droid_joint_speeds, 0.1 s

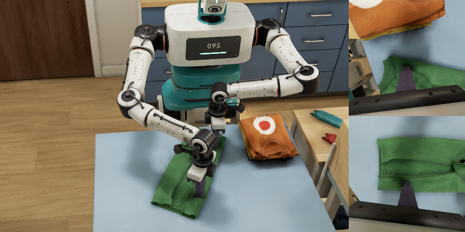R joints 75 18 -78 69 74 -91 -6, 552 -104 837, 0 0 -100, -82 57 0, 0. L joints 89 12 -102 112 84 -79 7, 320 -6 840, 0 0 -100, 100 -8 0, 0. Torso joints 344. Base. Camera 1487 -335 2037, -74 11 -66, 13 99 2

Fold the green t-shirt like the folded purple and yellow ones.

[0.03, -0.33, -0.03, -0.27, -0.03, 0.01, -0.25, 1.00, -0.01, 0.08, -0.01, 0.15, -0.05, -0.01, 0.42, 1.00, 0.000, 0.000, 0.000, 0.00]
